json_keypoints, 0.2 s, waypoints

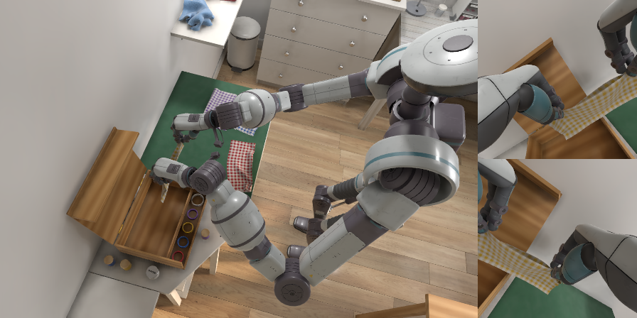R 763 124 248, 29 3 -96, 95 8 29, 0, tips 21 46 154, 30 63 155, 6 59 154. L 755 304 251, 30 -1 -95, -95 1 -30, 0, tips 21 -47 154, 30 -63 155, 6 -60 154. Base. Camera 440 741 1328, 7 -49 -87, -95 -29 9
{"right": {"points": [728.9, 120.4, 362.4, 753.9, 123.6, 244.7, 773.0, 125.2, 250.5], "thumb": [21.4, 45.8, 153.6], "index": [30.5, 62.8, 154.8], "middle": [5.6, 59.4, 153.8]}, "left": {"points": [719.5, 304.9, 365.9, 745.7, 303.9, 248.4, 764.8, 303.7, 254.4], "thumb": [20.7, -46.8, 154.0], "index": [29.7, -62.5, 154.9], "middle": [5.8, -60.4, 154.2]}, "base": [0.0, 0.0, 0.000]}

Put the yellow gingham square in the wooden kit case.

{"right": {"points": [729.0, 145.3, 363.1, 754.5, 148.6, 245.5, 773.5, 150.2, 251.4], "thumb": [22.0, 56.8, 150.3], "index": [29.7, 55.4, 152.0], "middle": [5.8, 57.9, 153.1]}, "left": {"points": [719.7, 329.9, 366.0, 746.0, 329.2, 248.5, 765.0, 329.0, 254.4], "thumb": [22.0, -58.7, 150.4], "index": [29.2, -54.9, 152.3], "middle": [6.0, -57.8, 152.8]}}
